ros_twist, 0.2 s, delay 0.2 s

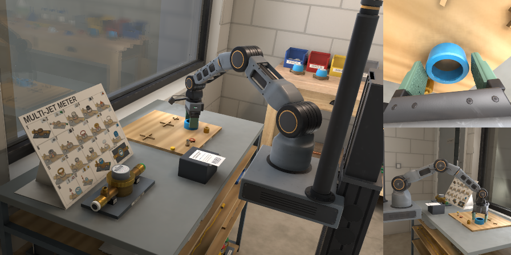R 551 -292 42, 0 0 -100, 57 -82 0, 77. Base. Camera -25 1240 694, 32 -87 -38, -92 -39 10

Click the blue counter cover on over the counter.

twist: {linear: {x: 0.001, y: 0.000, z: -0.003}, angular: {x: 0.00, y: 0.00, z: 0.00}}
gripper: {position: 0.056}
cmd_vel: {linear: {x: 0.000, y: 0.000}, angular: {z: 0.00}}
